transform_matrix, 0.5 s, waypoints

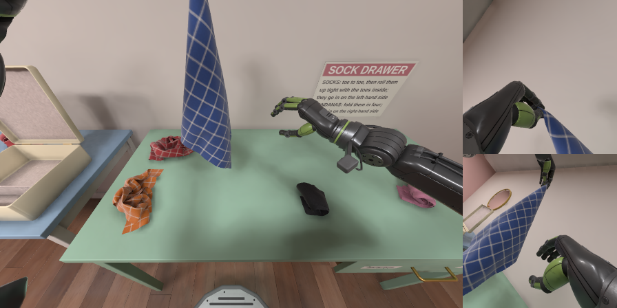R 496 -141 502, 57 58 -57, 40 41 82, 44, tips 15 18 125, 21 76 125, 4 76 125, -12 77 122, -28 79 109. L 544 72 817, 77 5 -64, -63 -5 -77, 0, tips 12 -50 120, 17 -56 126, 3 -55 125, -12 -49 122, -27 -51 109. Base. Head 0 42. Camera 106 -2 734, 74 0 -67, 0 -100 0
right matrix: -0.713 0.402 0.575 0.496 0.702 0.409 0.584 -0.141 0.000 0.819 -0.574 0.502; gripper: 0.044; thumb: 0.015 0.018 0.125; index: 0.021 0.076 0.125; middle: 0.004 0.076 0.125; ring: -0.012 0.077 0.122; little: -0.028 0.079 0.109
left matrix: 0.072 -0.634 0.770 0.544 -0.997 -0.048 0.054 0.072 0.003 -0.771 -0.636 0.817; gripper: 0.000; thumb: 0.012 -0.050 0.120; index: 0.017 -0.056 0.126; middle: 0.003 -0.055 0.125; ring: -0.012 -0.049 0.122; little: -0.027 -0.051 0.109
base: 0.000 0.000 0.000
head: 0.000 0.733

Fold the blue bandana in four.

right matrix: -0.707 0.408 0.578 0.496 0.707 0.408 0.577 -0.141 0.000 0.817 -0.577 0.502; gripper: 0.043; thumb: 0.015 0.019 0.125; index: 0.021 0.077 0.125
left matrix: 0.313 -0.676 0.667 0.535 -0.950 -0.232 0.211 0.075 0.012 -0.699 -0.715 0.813; thumb: 0.019 -0.070 0.108; index: 0.019 -0.037 0.117; middle: 0.005 -0.048 0.121; ring: -0.012 -0.050 0.122; little: -0.028 -0.052 0.110
base: 0.000 0.000 0.001
head: 0.003 0.733
